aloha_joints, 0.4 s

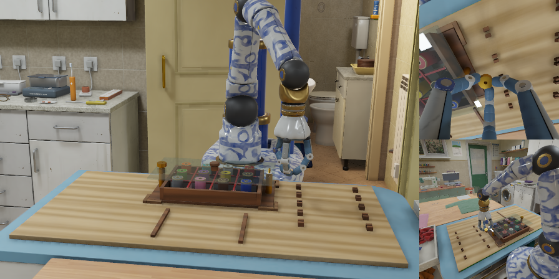R joints -12 11 15 116 -3 54 -13, 402 166 90, 0 1 -100, 75 66 0, 18, tips 0 -26 145, 11 7 143, -10 6 143. Torso joints 478. Base. Camera 1688 158 501, -96 -15 -25, -16 99 1
[-0.213, 0.188, 0.260, 2.020, -0.051, 0.938, -0.228, 0.13, 0.000, -0.026, 0.145, 0.011, 0.007, 0.143, -0.010, 0.006, 0.143, 0.478, 0.000, 0.000, 0.000]

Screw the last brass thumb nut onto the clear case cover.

[-0.143, 0.114, 0.307, 2.022, -0.049, 1.004, -0.803, 0.02, 0.000, -0.013, 0.141, -0.003, -0.001, 0.135, 0.002, -0.001, 0.135, 0.478, 0.000, 0.000, 0.000]
